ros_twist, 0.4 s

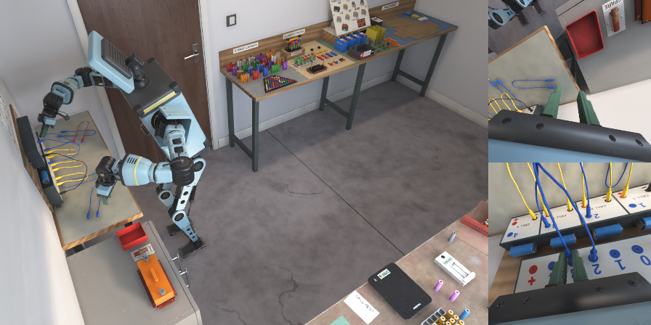R 585 -268 244, 56 0 -83, -1 100 0, 12. L 417 377 233, 20 -16 -97, 61 79 0, 30. Base. Camera 435 1616 1432, -37 -63 -68, -85 52 -2

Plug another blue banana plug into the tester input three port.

right_twist: {linear: {x: 0.033, y: 0.000, z: -0.001}, angular: {x: 0.00, y: 0.00, z: 0.00}}
right_gripper: {position: 0.000}
left_twist: {linear: {x: 0.000, y: 0.000, z: 0.000}, angular: {x: 0.00, y: 0.00, z: 0.00}}
left_gripper: {position: 0.030}
cmd_vel: {linear: {x: 0.000, y: 0.000}, angular: {z: 0.000}}
